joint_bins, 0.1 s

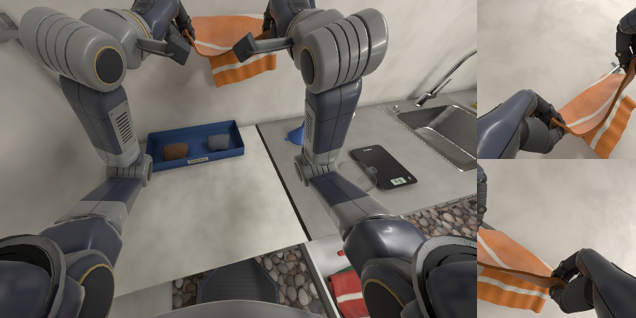R joints -2 70 -20 112 -1 -95 19, 554 -69 762, 76 10 -65, 64 8 76, 0, tips 15 44 122, 23 57 126, 4 56 124, -13 52 121, -27 54 109. L joints 15 70 -20 115 21 -89 19, 554 117 761, 74 -18 -65, -63 16 -76, 0, tips 15 -44 123, 22 -55 126, 4 -51 125, -12 -47 122, -27 -49 109. Torso joints 651. Base. Head 0 52. Camera 120 1 882, 61 0 -79, 0 -100 0

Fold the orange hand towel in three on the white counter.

128 128 128 127 128 129 128 0 128 128 128 128 128 128 128 128 128 128 128 128 128 128 128 128 128 128 127 128 129 128 0 128 128 128 128 128 128 128 128 128 128 128 128 128 128 128 128 111 126 133 128 128
